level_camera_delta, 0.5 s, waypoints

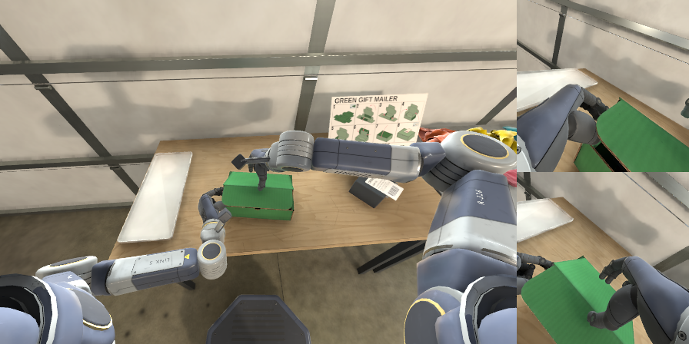R -5 436 358, -14 99 -2, -29 -3 96, 61, tips 15 9 124, 23 85 125, 6 84 125, -10 40 66, -22 39 59. L -118 521 353, 39 45 80, 84 19 -51, 2, tips 17 -37 125, 26 -57 127, 6 -50 125, -10 -42 59, -22 -41 53. Base. Head 0 49. Camera 1401, 0 75 66, 100 0 0

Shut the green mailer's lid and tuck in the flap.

R502500481500520500499t500500500i500500500m499500499r500500500l500500499 L500499495500512501512t500507500i500491500m500492500r500500501l500500501 B500500500 E500500
